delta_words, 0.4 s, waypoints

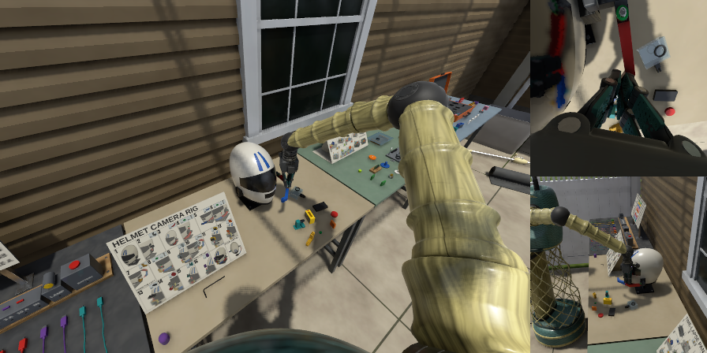R 111 699 788, 0 100 0, 99 0 14, 6. Base. Head -15 40. Camera 1683, 0 64 77, 100 0 0

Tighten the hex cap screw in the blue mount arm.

R right 9 up 1 near 1 cw 36 close 6 B500500500
